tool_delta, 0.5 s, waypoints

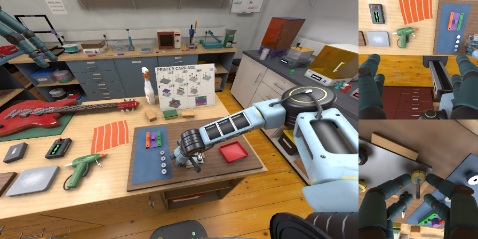R 8 536 274, -16 96 24, -82 1 -57, 21, tips 19 -18 131, 19 19 131, -19 17 131, -19 -17 131. L -372 97 282, 0 100 0, 98 0 17, 112, tips 19 66 131, 19 -66 131, -19 -66 131, -19 66 131. Base. Head -10 45. Camera 1448, 0 71 70, 100 0 0

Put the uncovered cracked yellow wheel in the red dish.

R487500458500500500483t500510496i500487495m500488495r500512495 L500500500500500500500 B500500500
